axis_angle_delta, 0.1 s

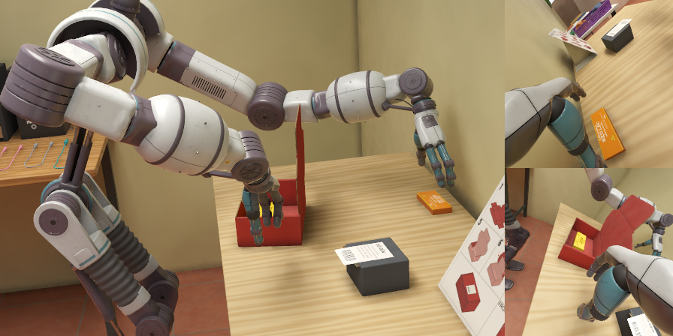R 424 -379 121, 2 0 -100, 34 94 1, 68, tips 21 14 153, 30 102 155, 6 102 155. L 894 -65 99, 11 1 -99, -13 99 0, 119, tips 22 26 145, 30 -142 146, 5 -143 147. Base. Camera 447 -1862 823, -2 94 -35, 100 -1 -8

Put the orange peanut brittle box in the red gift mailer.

right position: 0.0 0.0 -0.1; rotation: 0.52 0.82 -0.26 0.1; gripper: 6.8; thumb: 0.0 -0.1 -0.1; index: 0.0 0.0 0.0; middle: 0.0 0.0 0.0
left position: 0.1 0.0 -1.9; rotation: 0.23 0.97 -0.07 0.1; thumb: 0.0 0.1 -0.1; index: 0.0 0.0 -0.1
base: 0.0 0.0 0.0
